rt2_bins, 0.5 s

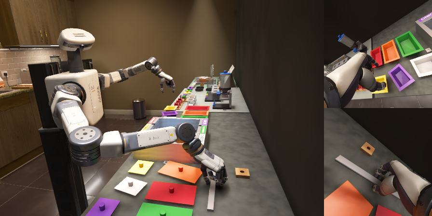R 656 -415 795, 0 0 -100, 96 -28 0, 20, tips 15 29 125, 24 64 126, 6 64 126, -10 40 66, -22 39 59. L 520 360 992, 0 0 -100, -100 0 0, 38, tips 15 -11 125, 15 -83 126, 6 -44 74, -10 -40 66, -22 -39 60. Base. Camera 498 -1086 1282, -2 96 -27, 100 0 -6

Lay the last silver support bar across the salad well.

0 128 128 128 128 128 128 253 129 139 124 127 122 126 128 122 125 128 128 126 129 128 126 128 128 128 128 128 128 156 128 128 128 128 128 128 128 128 128 128 128 128 128 128 128 128 128 128
